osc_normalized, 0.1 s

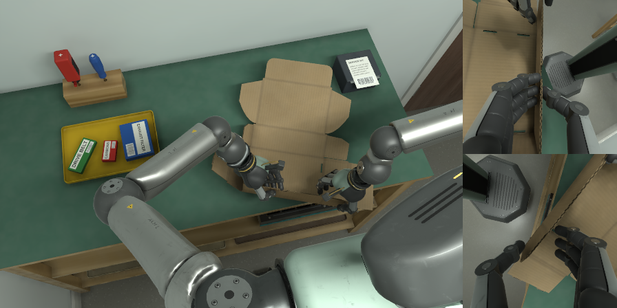R 343 -126 884, 6 17 -98, 94 33 12, 50, tips 0 -34 145, 23 33 147, 0 33 147, -23 33 147. L 403 41 882, -31 -47 -83, -90 42 10, 0, tips 0 8 141, 23 -8 145, 0 -8 145, -23 -9 145. Base. Camera 48 245 2004, 40 -9 -91, -22 -98 0

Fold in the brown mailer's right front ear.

[0.014, 0.003, -0.001, -0.001, -0.018, 0.110, 0.20, 0.000, 0.000, 0.000, 0.000, 0.000, 0.000, 0.000, 0.000, 0.000, 0.000, 0.000, 0.000, 0.000, 0.000, 0.000, 0.000, 0.000, 0.000, 1.00, 0.000, 0.000, 0.000, 0.000, 0.000, 0.000, 0.000, 0.000, 0.000, 0.000, 0.000, 0.000, 0.000, 0.000, 0.000]
